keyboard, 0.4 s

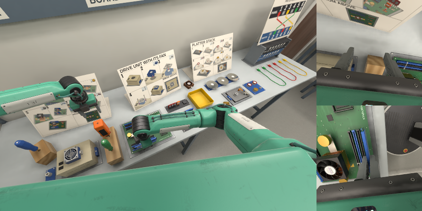R -68 660 226, 1 100 1, 43 1 -90, 5. L -370 583 369, -1 100 0, 90 1 43, 70. Base. Camera 1581, 0 81 59, 100 0 0

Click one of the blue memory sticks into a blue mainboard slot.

R> a9 f3 s5 x5
